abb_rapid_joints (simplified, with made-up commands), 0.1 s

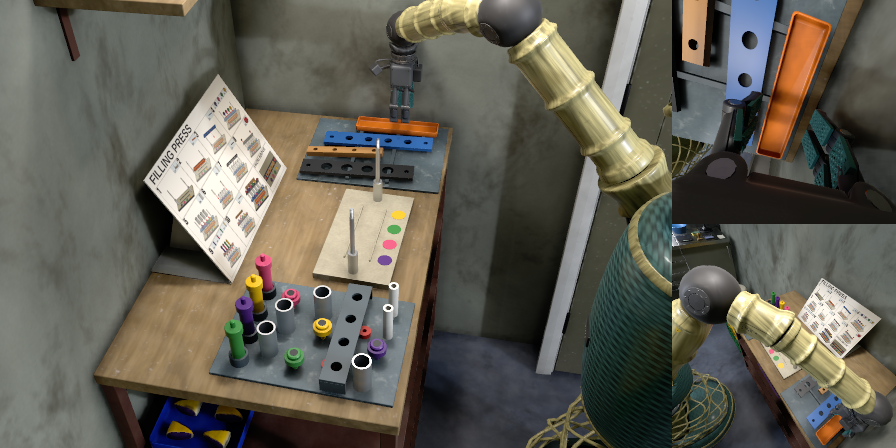R joints 139 6 -46 90 29 -59 -58, 681 -645 83, 0 0 -100, 4 -100 0, 64. Torso joints 475. Camera 405 997 1140, 21 -72 -66, -97 -25 -3
MoveAbsJ [138.9,5.5,-45.9,90.2,29.4,-59.3,-58.4], v10, fine, tool0;
g_MoveTo 64.0;
Set_torso [474.8];

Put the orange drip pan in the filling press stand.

MoveAbsJ [138.6,5.9,-45.7,90.3,29.4,-58.6,-58.6], v60, fine, tool0;
Set_torso [473.9];
